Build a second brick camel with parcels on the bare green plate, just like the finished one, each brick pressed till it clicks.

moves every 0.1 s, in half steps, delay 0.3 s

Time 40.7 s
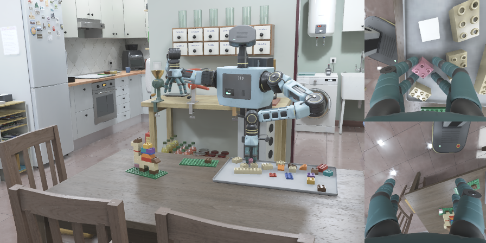C512 R488570797500600500574500433112t519434631i519566631m481566631r481434631e485551865 L584648696500600500474500404019t519517632i519481631m481482632r481518632e659577688

Lt500493500i500506500m500506500r500494500
Lt500493497i500509497m500509497r500491497
Lt500482490i500526486m500526485r500475486
Lt500473482i500539472m500539471r500462472
Lt500473482i500540471m500540470r500462471
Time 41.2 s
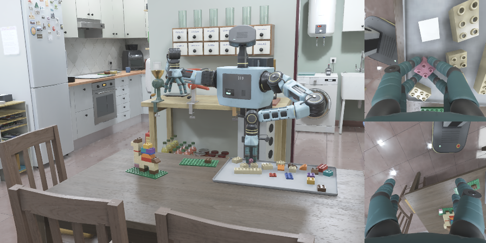C512 R488570797500600500574500433112t519434631i519566631m481566631r481434631e485551865 L584648696500600500474500404010t519511633i519485632m481486632r481513632e659577688

L500496500t499480488i500532479m500531479r500470480
L500492500t499482490i500531481m500530481r500471482
L499480502i500532480
L497462503500502500500
L477448508500508500500
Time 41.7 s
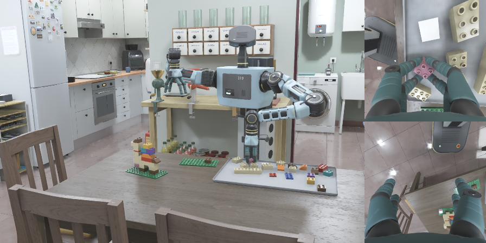C512 R488570797500600500574500433112t519434631i519566631m481566631r481434631e485551865 L584647695500600500474500404004t520508630i519487631m481489631r481510630e659577688

L447440516500520500500
L412444524500528500500r500470481
L382454532500534500500e373540473
L362468536500536500500
L355478538500536500500
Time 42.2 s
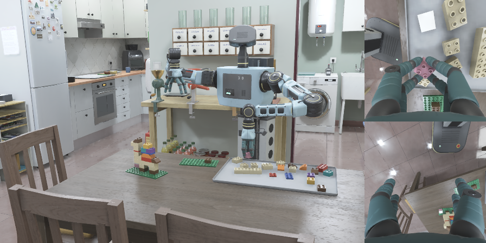C512 R488570797500600500574500433112t519434631i519566631m481566631r481434631e485551865 L577637698500600500465500406004t520508630i519487631m481489631r481510630e652579685

L353488540499536502500t498479488i500535476m500534477r500467477
L353496540499534502500t498477486i500538472m500537473r500464474
L353504540499534502500t499474483i500541467m500540468r500461469
L353510540499534502500i500541468
L353514540499534504500i500540469
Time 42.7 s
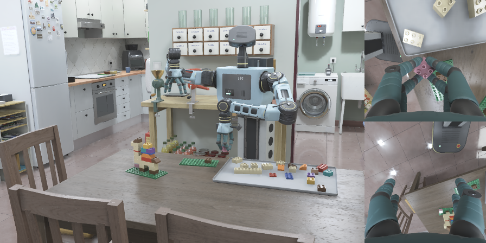C512 R488570797500600500574500433112t519434631i519566631m481566631r481434631e485551865 L549633705501600500444501417004t519508630i519487631m481490631r481510630e625585683

L355520538499536504500
L364526535499536504500
L383530530499534504500
L412534522499526504500
L446538513499518504500
